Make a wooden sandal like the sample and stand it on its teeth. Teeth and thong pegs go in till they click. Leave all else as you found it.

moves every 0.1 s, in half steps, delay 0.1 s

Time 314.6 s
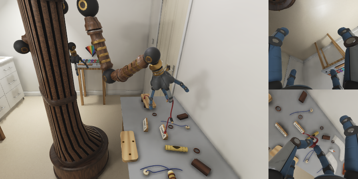C527 R555604430546588509518500402010t500486678i615500677m500515678r385500677e459598485 L346644648500594534403508478195t500610679i610500679m500390679r390500679e278569546

R515498575500492500500 B493487482
R515498577502492500500 B493486481
R515496579502492500500 B493486481
R515500581500492500500 B492486481
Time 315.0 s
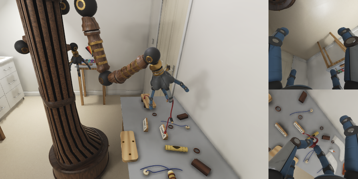C527 R555604430546588509518500402010t500486678i615500677m500515678r385500677e455599478 L354644643502594534402508483195t500610679i610500679m500390679r390500679e281569544

R515500583500492500500m501491495 B492486481
R515496583502490500500 B492485480
R515498583502490500500 B492485480
R517498583502492498500 B492485480
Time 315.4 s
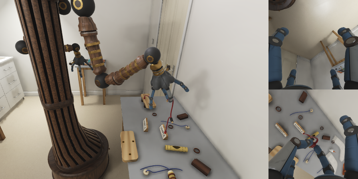C527 R555604430546588509518500402010t500486678i615500677m500515678r385500677e450600469 L363644636504594534401508489195t500610679i610500679m500390679r390500679e284569543

R518498585500492498500 B492485480
R516500587500490500500 B492485479
R516498585502490500500 B492485479
R516496585502492500500 B492485480
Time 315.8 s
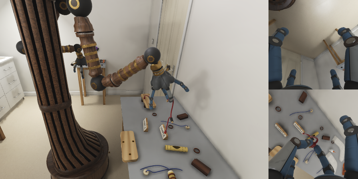C527 R555604430546588509518500402010t500486678i615500677m500515678r385500677e445601460 L371644629506594534400508495195t500610679i610500679m500390679r390500679e286569541

R516498585500492500500 B492485480
R516500585500490500500 B492485480
R516500585502490500500 B492485479
R516498585502492498500 B492485480
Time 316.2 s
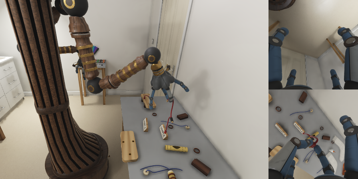C527 R555604431546588509519500402010t500486678i615500677m500515678r385500677e442601451 L379644622508594533400508502195t500610679i610500679m500390679r390500679e289569539

R515498583500492498500 B492485480
R515498583500492500500 B492485480
R515498581502492500500 B492485480
R515498581502490500500 B492486480
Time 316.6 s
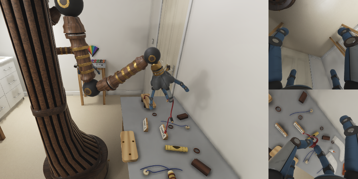C527 R555604431546588509518500402010t500486678i615500677m500515678r385500677e439601442 L387644614510594533401508508195t500610679i610500679m500390679r390500679e292569537

R515498579500490500500 B492486481
R515498579500492500500 B492486481
R513498577502492498500 B493486482
R513498575502492498500 B493487482
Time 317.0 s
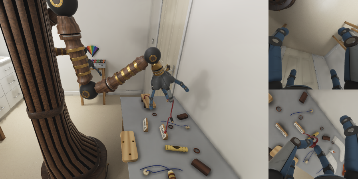C527 R555604431546588509519500402010t500486678i615500677m500515678r385500677e438601434 L394644606512594532401508514195t500610679i610500679m500390679r390500679e294569535

R515498575500492500500 B493487482
R515496573500494500500 B493487482
R512498569502494500500 B493487483
R512498565500492500500 B493488484
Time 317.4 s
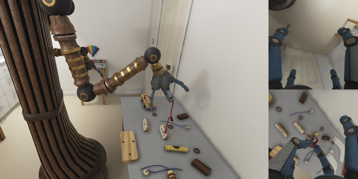C527 R555604431546588509518500402010t500486678i615500677m500515678r385500677e437600426 L399644598514594531402508519195t500610679i610500679m500390679r390500679e296569533

R510498565500492498500 B494488484
R510498565502494498500m499491495 B494489484
R512498561502494500500 B494489485
R511498559500494500500e516496503 B494490486
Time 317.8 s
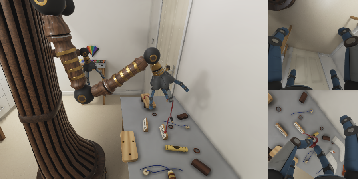C527 R555604431546588509518501402010t500486678i615500677m500515678r385500677e436599420 L404644591515594531403508524195t500610679i610500679m500390679r390500679e297569531

R509498553500494500500 B495490487
R508498549500494500500 B495490487
R509496551502494498500 B495491488
R508498547502494498500 B496492489
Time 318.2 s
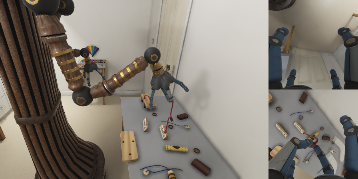C527 R555604431546588509519500402010t500486678i615500677m500515678r385500677e436598414 L408644585517594530404508528195t500610679i610500679m500390679r390500679e298569529

R506498544500496500500 B496492489
R506498542500496500500 B496492490
R507498537500496500500 B496493491
R505498534500496500500 B497494491
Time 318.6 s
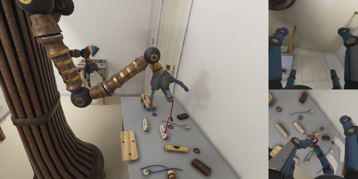C527 R555604431546588509519500402010t500486678i615500677m500515678r385500677e436598410 L410644580518594529405508531195t500610679i610500679m500390679r390500679e299569527

R505498532 B497494492
R504498528500498500500 B497495493
R504498524500496498500 B497496494
R502498522 B498496494
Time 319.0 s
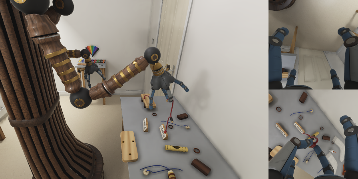C527 R555604431546588509519500402010t500486678i615500677m500515678r385500677e436597407 L412644576518594529406508533195t500610679i610500679m500390679r390500679e300569527

R500498520 B499496495
R501498514500498500500 B499497497
R503500510 B499498498
R501500506 B499499498
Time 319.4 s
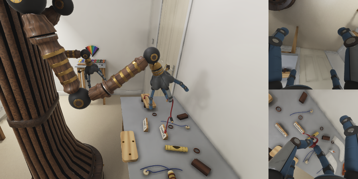C527 R555604431546588509519500402010t500486678i615500677m500515678r385500677e436597406 L413644574519594529407508535195t500610679i610500679m500390679r390500679e300569526

R498498504
hold
hold
hold
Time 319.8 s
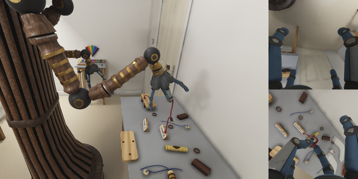C527 R555604431546588509519500402010t500486678i615500677m500515678r385500677e436597406 L413644574519594529407508535195t500610679i610500679m500390679r390500679e300569526

hold
hold
R496510496
R491526493
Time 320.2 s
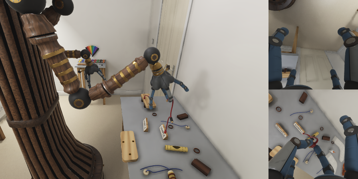C527 R555604431546588509519500402010t500486678i615500677m500515678r385500677e435597406 L414644574519594529407508535195t500610679i610500679m500390679r390500679e300569526

R481548490500502500500
R471568487500502502500
R455582488500502504500
R441588489499500506500
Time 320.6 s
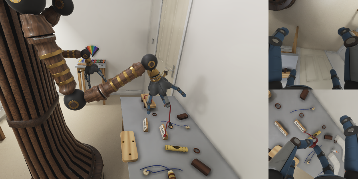C527 R550617429545589508518500402010t500486678i615500677m500515678r385500677e424600405 L414644574519594529407508535195t500610679i610500679m500390679r390500679e300569526

R433590490499500506500
R429590492499500506500
R427590492499500508500
R427590492499500508500
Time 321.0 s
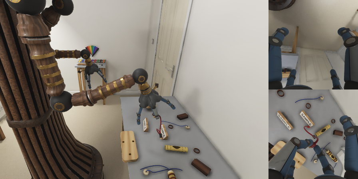C527 R535638427541591508518500402010t500486678i615500677m500515678r385500677e406603405 L413644574519594529407508535195t500610679i610500679m500390679r390500679e300569526

R427588492499500508500
R429586492499500506500
R431582492500500500500
R433578492501500494500
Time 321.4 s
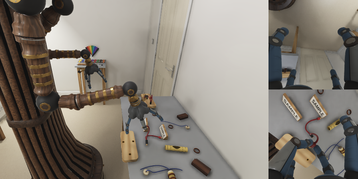C527 R520657425536593507518500402010t500486678i615500677m500515678r385500677e390602405 L414644574519594529407508535195t500610679i610500679m500390679r390500679e300569526

R439570491501500488500
R445564491502500482500
R453554494505500471500
R466542497507500461500
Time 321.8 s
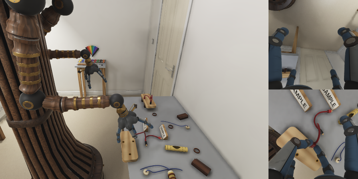C527 R507673424546588508518500402010t500486678i615500677m500515678r385500677e370599405 L413644574519594529407508535195t500610679i610500679m500390679r390500679e300569526

R478526498508500455500
R488516497510500451500m501491495
R496510498510500451500
R498510498508500451500
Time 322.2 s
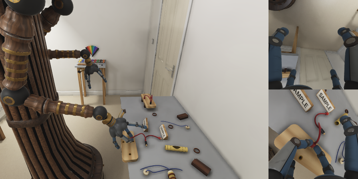C527 R504678424573568513518500402010t500486678i615500677m500515678r385500677e355594402 L413644574519594529407508535195t500610679i610500679m500390679r390500679e300569526

R502510498508500451500
R504510500508500451500
R506508501506500455500
R506506499505500465500
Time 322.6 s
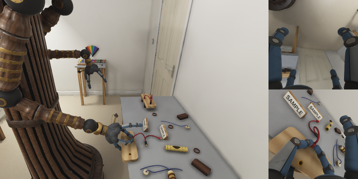C527 R504679424592537516518499402010t500486678i615500677m500515678r385500677e357595394 L413644574519594529407508535195t500610679i610500679m500390679r390500679e300569526

R506502501504500478500
R504500500501500490500
R502500500500500496500
hold
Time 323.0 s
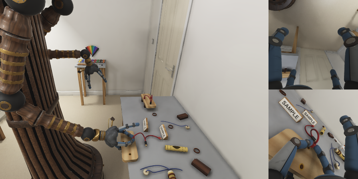C527 R506679424596523517518499402010t500486678i615500677m500515678r384500677e361596393 L413644574519594529407508535195t500610679i610500679m500390679r390500679e300569526

hold
hold
R502500500
hold
R502502498
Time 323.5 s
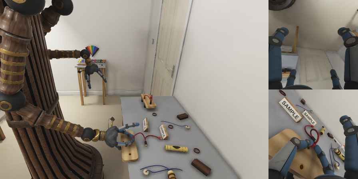C527 R506679424596523517518499402010t500486678i615500677m500515678r384500677e361596393 L413644574519594529407508535195t500610679i610500679m500390679r390500679e300569526

hold
hold
hold
R502502498500500502500
R502504498502500502500
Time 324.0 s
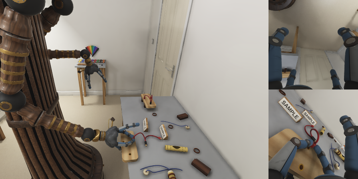C527 R506679423596523517518499402010t500486678i615500677m500515678r384500677e362596393 L413644574519594529407508535195t500610679i610500679m500390679r390500679e300569526

R502504500502500502500m499491495
R502504500
R502506498
R500508498
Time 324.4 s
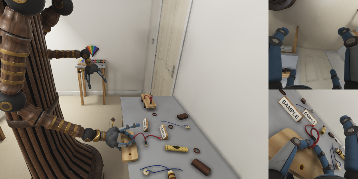C527 R506680423596524517518500402010t500486678i615500677m500515678r384500677e363596393 L413644574519594529407508535195t500610679i610500679m500390679r390500679e300569526

R498508500
R498510500
hold
hold
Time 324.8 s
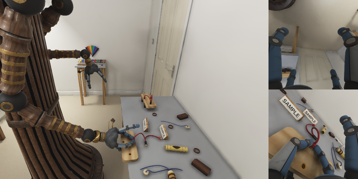C527 R506682423596524517518500402009t500486678i615500677m500515678r384500677e363597393 L413644574519594529407508535195t500610679i610500679m500390679r390500679e300569526

hold
hold
hold
hold
